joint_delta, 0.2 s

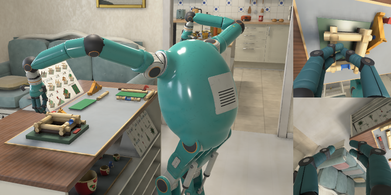R joints 117 111 -75 123 101 -92 -51, 405 -399 285, 27 -12 -95, 1 99 -12, 32, tips 0 -25 145, 12 24 147, -12 24 147. L joints 47 118 -65 71 -38 70 -97, 328 677 137, 11 -18 -98, 53 -82 21, 0, tips 0 4 145, 12 -5 146, -12 -5 146. Torso joints 434. Base. Camera -1111 1311 669, 71 -64 -30, -67 -74 -1

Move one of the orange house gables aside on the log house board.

R500500500500500500499499t500500500i500500500m500500500 L500505514519482497524501t500501500i500499500m500499500 B500500500
